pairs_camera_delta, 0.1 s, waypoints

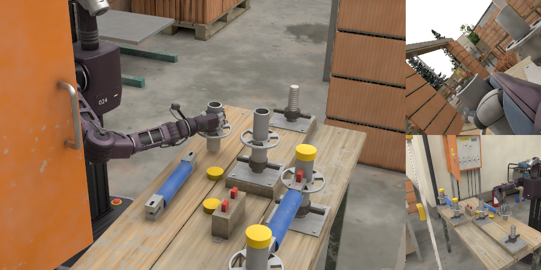R 50 -86 1958, 40 -46 79, 91 12 -39, 10, tips 13 27 102, 16 54 103, 4 45 102, -11 48 101, -24 74 92. Base. Camera 1744, 1 -88 -48

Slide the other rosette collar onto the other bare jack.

position x=+0 y=-3 z=-2 rotation rx=-0.3 ry=+0.4 rz=-0.2 grip=-10 thumb thumb_x=+2 thumb_y=+30 thumb_z=-14 index index_x=+1 index_y=-18 index_z=-5 middle middle_x=+0 middle_y=-2 middle_z=-1 ring ring_x=+0 ring_y=-3 ring_z=-1 little little_x=+1 little_y=-1 little_z=+0 | base forward=+0 left=+0 turn_left=+0.0
